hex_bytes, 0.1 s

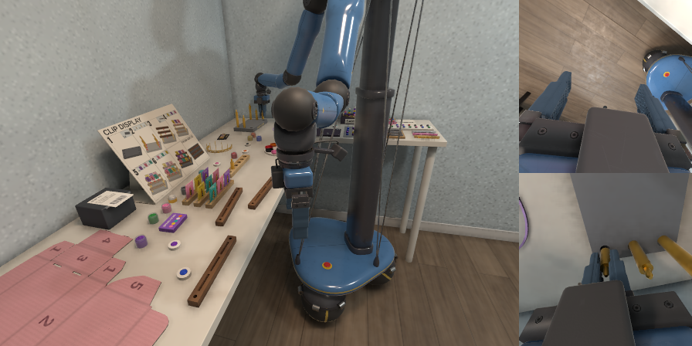R -7 409 1782, 0 100 0, -92 0 40, 15. L 53 326 467, 0 100 0, -3 0 100, 94. Base. Camera 473, -3 43 90, 100 7 0

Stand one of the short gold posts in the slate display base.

800800800800800800ED4800800800800800800000800800800
